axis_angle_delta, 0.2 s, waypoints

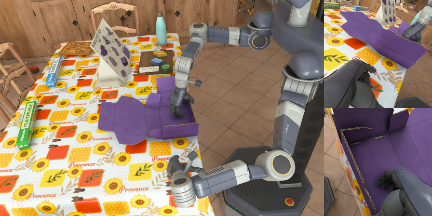R 458 -29 793, -36 -25 -90, 74 51 -44, 72, tips 15 -2 124, 21 83 126, 4 87 125, -12 87 122, -27 88 109. L 481 311 801, -55 -57 -61, -74 67 4, 71, tips 15 12 123, 15 -105 124, 6 -44 75, -10 -40 67, -21 -39 60. Base. Camera 536 952 1593, 3 -78 -62, -100 3 -8

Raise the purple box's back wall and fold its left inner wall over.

right position: -0.2 -0.2 -0.8; rotation: -0.62 0.78 0.10 1.5; gripper: 7.3; thumb: 0.0 0.5 0.1; index: 0.0 0.6 0.0; middle: 0.0 0.4 0.0; ring: 0.0 0.0 0.0; little: 0.0 0.1 0.0
left position: 0.1 0.0 -0.1; rotation: 0.19 0.67 -0.72 0.1; gripper: 7.1; thumb: 0.0 0.0 0.0; index: 0.0 0.0 0.0; middle: 0.0 0.0 0.0; ring: 0.0 0.0 0.0; little: 0.0 0.0 0.1
base: 0.0 0.0 0.0
